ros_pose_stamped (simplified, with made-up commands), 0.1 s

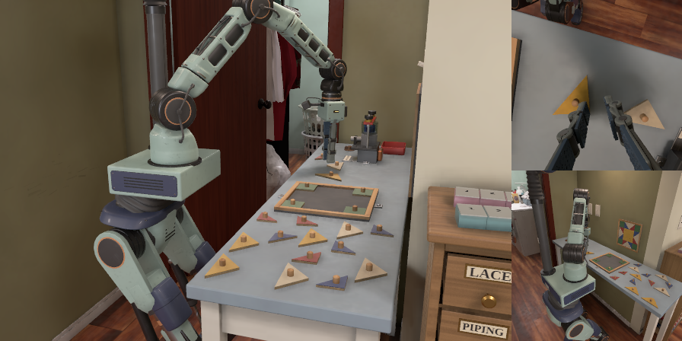R 391 401 66, -1 -1 -100, -50 87 0, 28. Base. Camera 668 -1214 461, -30 92 -27, 95 31 0
pose: {position: {x: 0.3906, y: 0.4013, z: 0.0656}, orientation: {x: 0.260, y: -0.966, z: 0.002, w: 0.005}}
gripper: {position: 0.0276}
base: {forward: 0.0000, left: 0.0000, turn_left: 0.000}

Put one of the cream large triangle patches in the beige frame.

pose: {position: {x: 0.3979, y: 0.4505, z: 0.0645}, orientation: {x: 0.257, y: -0.966, z: 0.000, w: 0.000}}
